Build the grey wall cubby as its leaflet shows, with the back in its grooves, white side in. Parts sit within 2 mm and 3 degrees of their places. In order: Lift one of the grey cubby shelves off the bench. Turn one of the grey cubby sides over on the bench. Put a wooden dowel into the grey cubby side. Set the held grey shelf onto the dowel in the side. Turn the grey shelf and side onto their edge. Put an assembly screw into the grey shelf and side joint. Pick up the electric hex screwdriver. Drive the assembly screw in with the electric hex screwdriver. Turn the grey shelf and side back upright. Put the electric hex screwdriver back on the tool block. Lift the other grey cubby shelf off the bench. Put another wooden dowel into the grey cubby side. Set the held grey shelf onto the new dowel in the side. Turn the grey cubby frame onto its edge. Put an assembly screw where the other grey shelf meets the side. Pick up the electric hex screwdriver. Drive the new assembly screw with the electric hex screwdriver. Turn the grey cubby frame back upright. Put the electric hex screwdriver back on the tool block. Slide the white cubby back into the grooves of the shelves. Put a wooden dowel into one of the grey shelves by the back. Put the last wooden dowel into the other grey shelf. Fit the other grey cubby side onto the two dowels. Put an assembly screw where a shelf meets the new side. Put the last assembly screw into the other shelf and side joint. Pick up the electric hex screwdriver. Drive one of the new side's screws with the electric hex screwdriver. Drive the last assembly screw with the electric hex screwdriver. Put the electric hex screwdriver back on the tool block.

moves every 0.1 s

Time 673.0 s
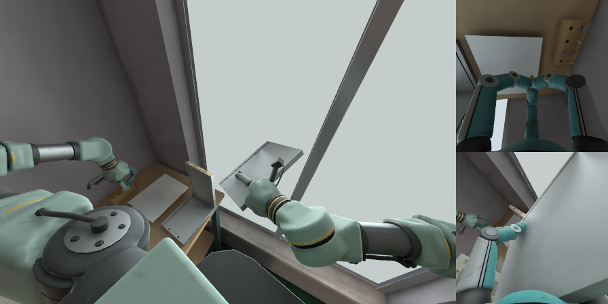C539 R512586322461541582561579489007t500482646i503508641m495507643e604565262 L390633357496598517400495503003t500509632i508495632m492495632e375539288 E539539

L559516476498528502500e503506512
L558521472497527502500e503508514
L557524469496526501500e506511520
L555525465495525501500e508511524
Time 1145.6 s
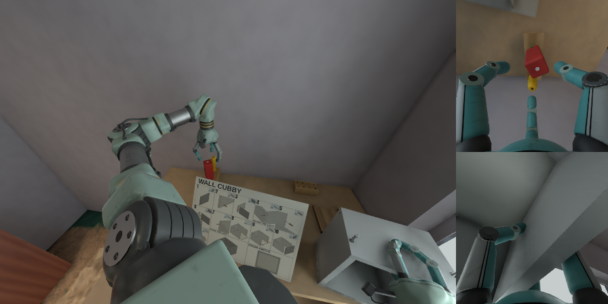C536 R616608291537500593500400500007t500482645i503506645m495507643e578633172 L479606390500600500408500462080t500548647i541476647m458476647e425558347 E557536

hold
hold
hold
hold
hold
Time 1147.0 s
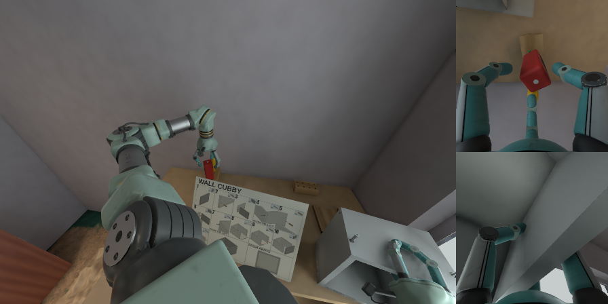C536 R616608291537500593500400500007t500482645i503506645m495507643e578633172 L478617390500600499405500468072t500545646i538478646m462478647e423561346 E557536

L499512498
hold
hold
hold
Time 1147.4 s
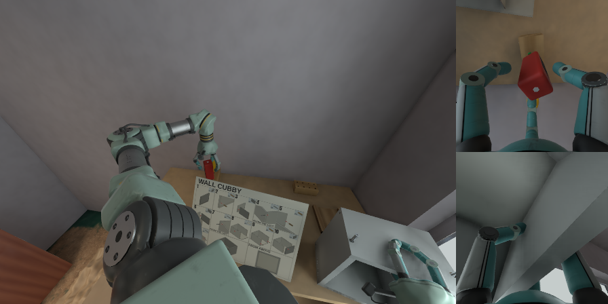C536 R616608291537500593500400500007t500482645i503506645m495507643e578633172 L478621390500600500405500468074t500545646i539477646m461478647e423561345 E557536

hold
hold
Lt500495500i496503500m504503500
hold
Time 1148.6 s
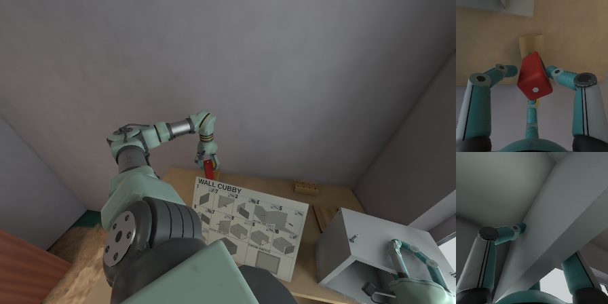C536 R616608291537500593500400500007t500482645i503506645m495507643e578633172 L478621390500600500405500468050t500533647i530483647m472483647e423561345 E557536

Lt500501500i496502500m500501500
Li496502500
Li496503500
Lt500498500i499501500m503502499
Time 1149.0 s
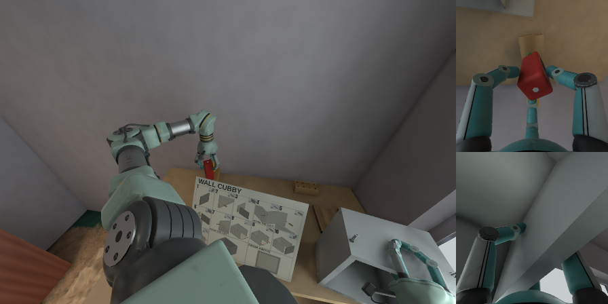C536 R616608291537500593500400500007t500482645i503506645m495507643e578633172 L478621390500600500405500468048t500534647i526485647m471484647e423561345 E557536

Lt500493498i494504497m509505497
Lt500489497i489506495m514508495
Lt500488496i486508494m516508494
hold
hold
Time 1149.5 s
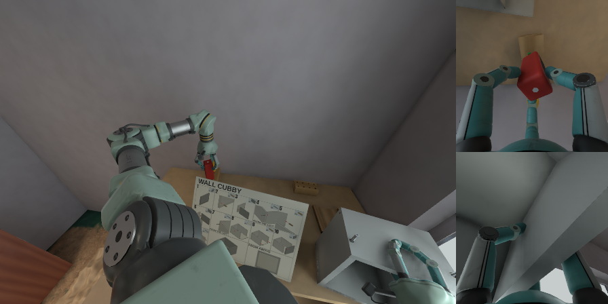C536 R616608291537500593500400500007t500482645i503506645m495507643e578633172 L478621390500600500405500468045t500531646i526486646m473485646e423561345 E557536

Li486507495
L500498499500502500500
L500498499500506500500
L500498498501513500500
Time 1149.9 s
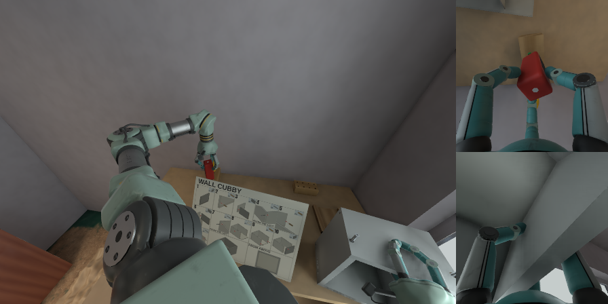C536 R616608291537500593500400500007t500482645i503506645m495507643e578633172 L478621390500600500405500470045t500531646i526486646m473485646e423561345 E557536

L500498498501523500500e501504500
L500498497501533500500
L500498497500540500500
L500498498500544500500
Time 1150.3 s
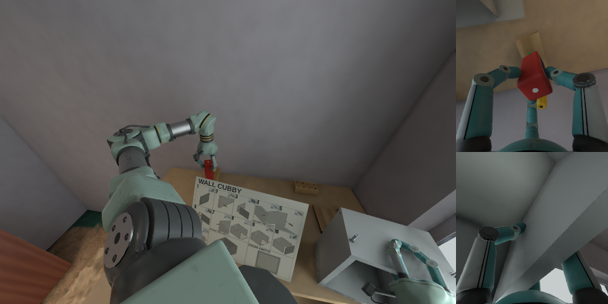C536 R616608291537500593500400500007t500482645i503506645m495507643e578633172 L478621390500600500400500497045t500531646i525486646m473485646e423562345 E557536

L500498498500546500500
L500498498500547500500
L500498497500547500500e502502501
L500498497500547500500
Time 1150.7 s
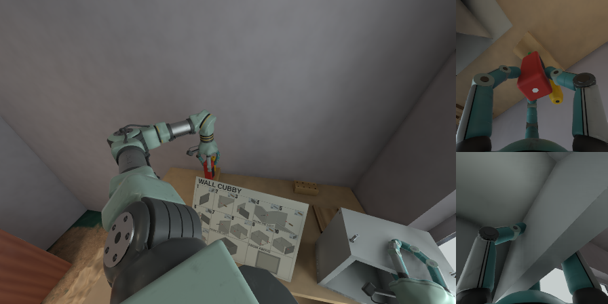C536 R616608291537500593500400500007t500482645i503506645m495507643e578633172 L478621389500600500410500544045t500531646i525486646m473485646e423562345 E557536

L499498497500547500500
L499498497500547500500i486506495
L499498498500547500500
L499498498500547500500
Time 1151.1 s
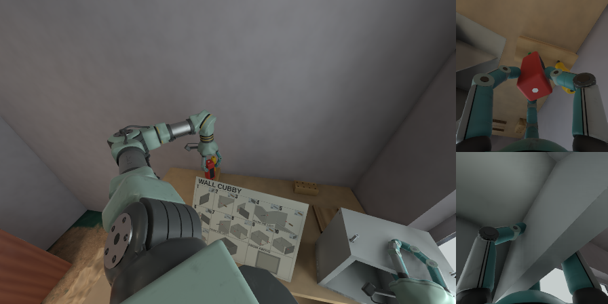C536 R616608291537500593500400500007t500482645i503506645m495507643e578633172 L478621389500600500441500581045t500531646i525486646m473485646e423563345 E557536

L499498498500547500500
L499498498500544500500
L500498498500536500500
L500498498500527500500
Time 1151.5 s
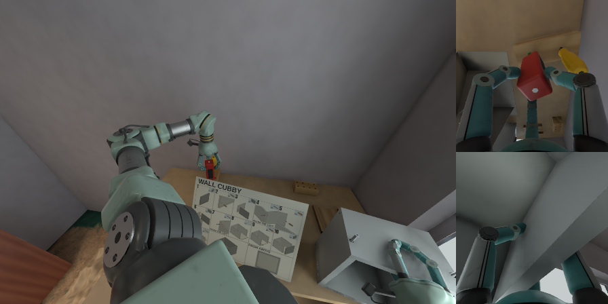C536 R616608291537500593500400500007t500482645i503506645m495507643e578633172 L478621389500600500484500599045t500531646i525485646m473485646e423562345 E557536

L500498498500516500500
hold
hold
hold
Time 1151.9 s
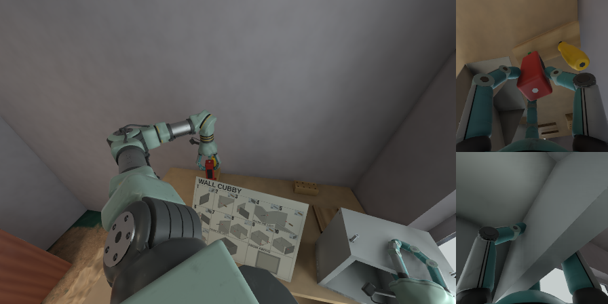C536 R616608291537500593500400500007t500482645i503506645m495507643e578633172 L478621389499600500497500600045t500531646i525485646m473485646e423562345 E557536

hold
hold
hold
Li487505495
Lt500495499i494503498m507504498
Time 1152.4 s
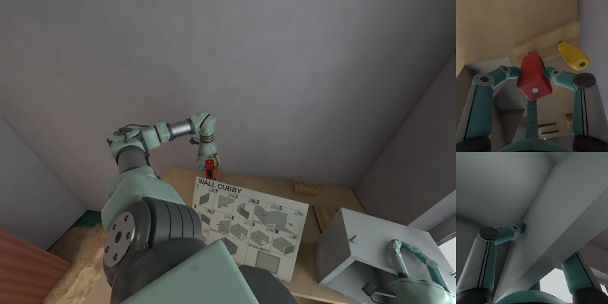C536 R616608291537500593500400500007t500482645i503506645m495507643e578633172 L478621389499600500498500600045t500531646i525485646m473485646e423562345 E557536

Lt500501500i500500501m500500501
Lt500502500i501499500m499499500
Lt500503500i502499500m498499500
Lt500504500i503498499m497498499
Lt500508500i509495500m492495499
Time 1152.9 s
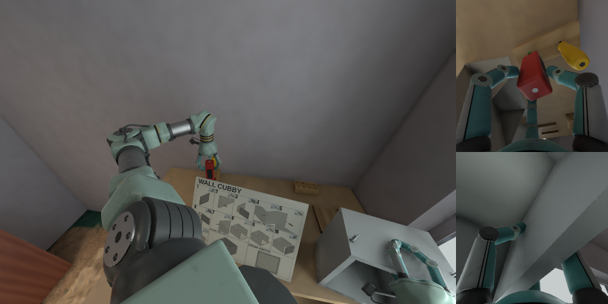C536 R616608291537500593500400500007t500482645i503506645m495507643e578633172 L478621389499600500498500600052t500535646i528484646m470483647e423562345 E557536

Lt500511500i512493500m490494500
hold
hold
hold
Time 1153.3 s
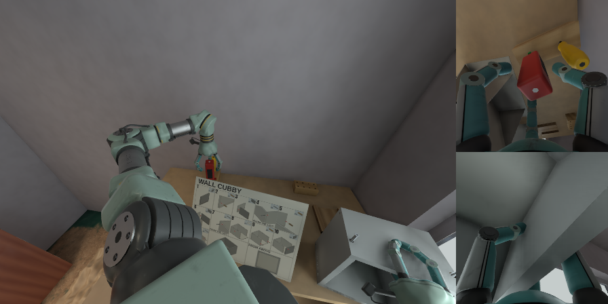C536 R616608291537500593500400500007t500482645i503506645m495507643e578633172 L478621389499600500497500600074t500545646i539478646m461478647e423562345 E557536

hold
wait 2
L499491498
L499483498
L500469499500499499500
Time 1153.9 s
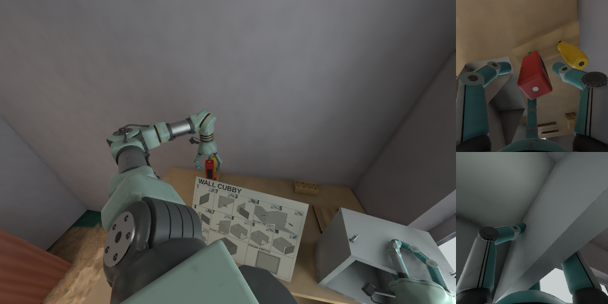C536 R616608291537500593500400500007t500482645i503506645m495507643e578633172 L478620389500600500498500600074t500545646i539477646m461477647e423562345 E557536

L500459499499497497500t500505501i503498501m496498500
L502454500496491493500t500507501i506497501m494497500
L503455500492484488500t500506500i505497500
L505460500488477483500
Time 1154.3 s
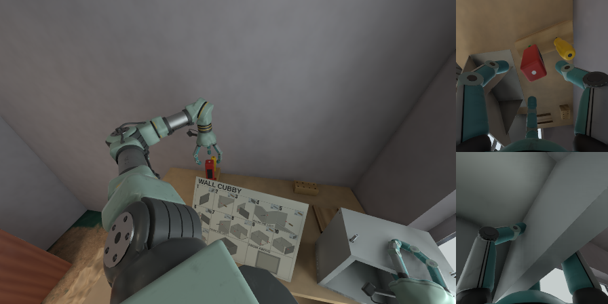C536 R616608291537500593500400500007t500482645i504506645m495507643e578633172 L478609389503600498493502600083t500550647i543475647m457476647e423561345 E557536

L506464500485473479500
L506468501482471477500
L506469501480471476500
L505470501477471476500
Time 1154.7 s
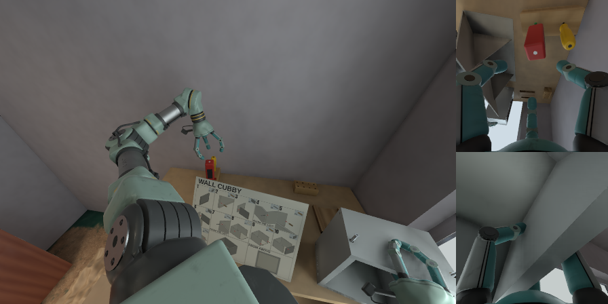C536 R616608291537500593500400500007t500482645i503506645m495507643e578633172 L481598389530594485466525591087t500552646i545474646m455475647e422563345 E557536

L503470500476472476500
L501472500473473477500
L500473501472475477500
L497475502470476478500
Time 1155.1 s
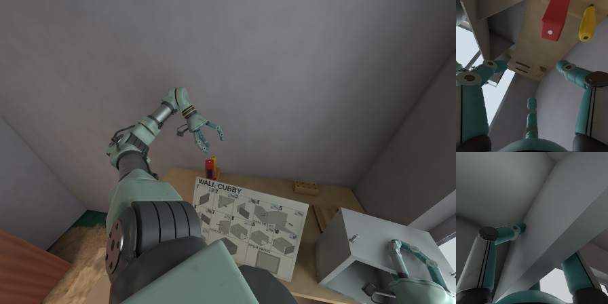C536 R616608291537500593500400500007t500482645i503506645m495507643e578633172 L483589390557578475453556568087t500552646i545474646m455475647e422566344 E557536

L495477502468477478500
L492481503466478480500
L490485503465480481500
L487490504464481483500
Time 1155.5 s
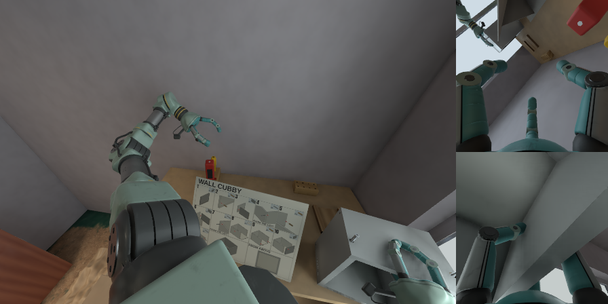C536 R616608291537500593500400500007t500482645i503506645m495507643e578633172 L482583391578554468456584532087t500552646i545474646m455475647e422570343 E557536

L484495504462482485500
L481502505461482487500
L479509505461483489500
L477516504461484492500
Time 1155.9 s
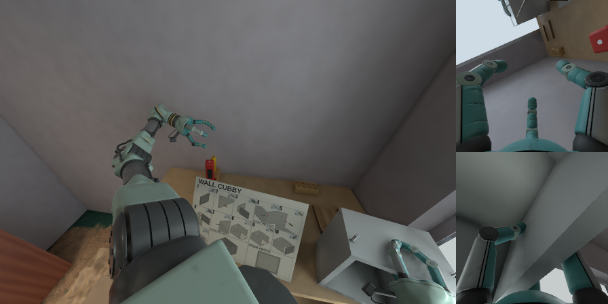C536 R616608291537500593500400500007t500482645i503506645m495507643e578633172 L477582393590528468467594488087t500552646i545474646m455475647e423576342 E557536

L476522503462485495500
L476528501462486498500
L475532500463486501500
L475537498464487503500
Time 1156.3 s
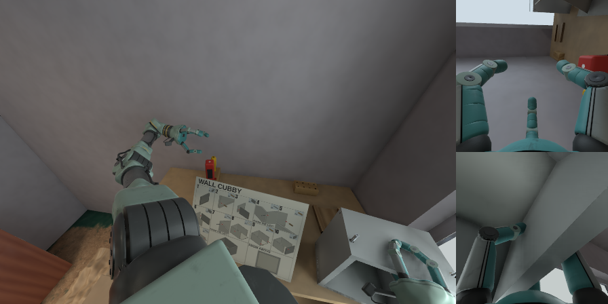C536 R616608291537500593500400500007t500482645i503506645m495507643e578632172 L470589395596513475475582448087t500552646i545474646m455475647e422581339 E557536

L475540496465487505500
L476543494466487506500e497521487
L477544493467487507500e497522486
L479546492468487507500
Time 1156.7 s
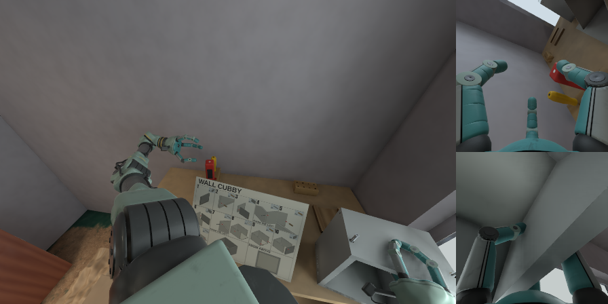C536 R616608291537500593500400500007t500482645i503506645m495507643e578632172 L463602394598511484481556420087t500552646i545474646m455475647e421587335 E557536

L482547491469488508500
L487548491470488507500
L493548491471487507500
L502546494472487505500
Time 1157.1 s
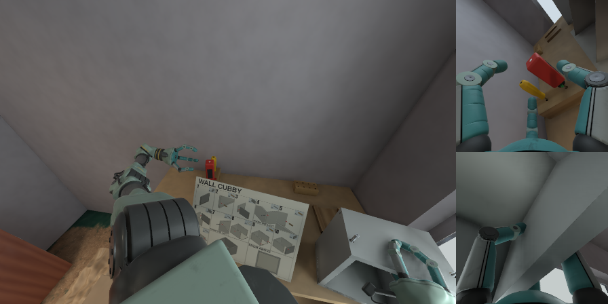C536 R616608291537500593500400500007t500482645i503506645m495507643e578632172 L459617392599514492489526404087t500552646i545474646m455475647e420594331 E557536

L509541496475487503500
L513531499480489501500
L513521500486491500500
L510511501492494500500
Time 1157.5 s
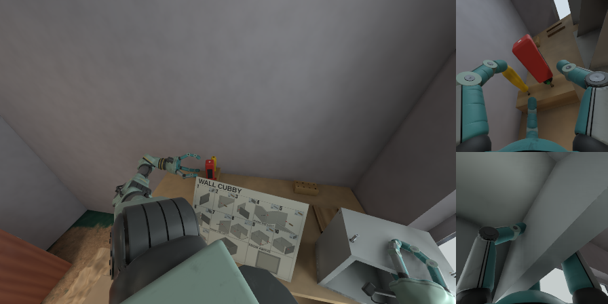C536 R616608291537500593500400500007t500482645i503506645m495507643e578632172 L461628392599516501500503400087t500552646i545474646m455475647e422602326 E557536

L505504500496497500500
hold
hold
hold
L505500498
